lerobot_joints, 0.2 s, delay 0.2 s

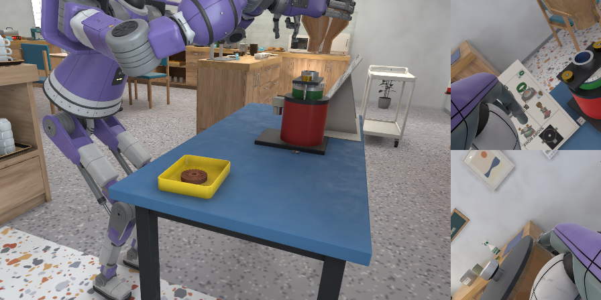R joints 109 26 -53 86 -130 37 -75, 703 38 1133, 25 96 -15, 97 -25 0, 96, tips 15 -17 121, 21 110 122, 4 109 123, -12 110 120. L joints 117 59 -46 105 75 -96 29, 542 276 1062, 0 0 -100, -99 15 0, 28, tips 15 -17 124, 15 -77 125, 6 -44 74, -10 -40 66. Torso joints 314. Base. Camera 844 -873 1057, -38 86 -34, 91 42 4
{"right_j1.pos": 108.7, "right_j2.pos": 26.1, "right_j3.pos": -53.5, "right_j4.pos": 86.5, "right_j5.pos": -130.1, "right_j6.pos": 37.0, "right_j7.pos": -75.0, "right_grip.pos": 100, "right_thumb_x.pos": 14.9, "right_thumb_y.pos": -16.9, "right_thumb_z.pos": 120.6, "right_index_x.pos": 20.8, "right_index_y.pos": 110.0, "right_index_z.pos": 121.7, "right_middle_x.pos": 3.9, "right_middle_y.pos": 109.2, "right_middle_z.pos": 123.4, "right_ring_x.pos": -12.4, "right_ring_y.pos": 109.7, "right_ring_z.pos": 120.0, "left_j1.pos": 116.9, "left_j2.pos": 59.2, "left_j3.pos": -46.0, "left_j4.pos": 104.5, "left_j5.pos": 75.1, "left_j6.pos": -96.5, "left_j7.pos": 28.9, "left_grip.pos": 30, "left_thumb_x.pos": 15.3, "left_thumb_y.pos": -16.7, "left_thumb_z.pos": 124.4, "left_index_x.pos": 15.0, "left_index_y.pos": -76.9, "left_index_z.pos": 125.3, "left_middle_x.pos": 6.0, "left_middle_y.pos": -43.5, "left_middle_z.pos": 73.9, "left_ring_x.pos": -9.9, "left_ring_y.pos": -40.2, "left_ring_z.pos": 66.0, "t1.pos": 314.3, "forward.pos": 0.0, "left.pos": 0.0, "turn_left.pos": 0.0}

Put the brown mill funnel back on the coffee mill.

{"right_j1.pos": 105.8, "right_j2.pos": 20.3, "right_j3.pos": -55.1, "right_j4.pos": 88.3, "right_j5.pos": -136.7, "right_j6.pos": 37.5, "right_j7.pos": -71.6, "right_grip.pos": 100, "right_thumb_x.pos": 13.9, "right_thumb_y.pos": 4.1, "right_thumb_z.pos": 124.6, "right_index_x.pos": 20.4, "right_index_y.pos": 84.7, "right_index_z.pos": 127.2, "right_middle_x.pos": 4.0, "right_middle_y.pos": 97.4, "right_middle_z.pos": 125.3, "right_ring_x.pos": -11.6, "right_ring_y.pos": 102.8, "right_ring_z.pos": 122.0, "left_j1.pos": 116.9, "left_j2.pos": 59.2, "left_j3.pos": -46.0, "left_j4.pos": 104.6, "left_j5.pos": 75.1, "left_j6.pos": -96.5, "left_j7.pos": 29.0, "left_grip.pos": 29, "left_thumb_x.pos": 15.8, "left_thumb_y.pos": -17.0, "left_thumb_z.pos": 124.5, "left_index_x.pos": 15.0, "left_index_y.pos": -77.7, "left_index_z.pos": 125.2, "left_middle_x.pos": 5.8, "left_middle_y.pos": -43.9, "left_middle_z.pos": 73.4, "left_ring_x.pos": -9.9, "left_ring_y.pos": -40.2, "left_ring_z.pos": 66.1, "t1.pos": 314.4, "forward.pos": 0.0, "left.pos": -0.1, "turn_left.pos": 0.0}
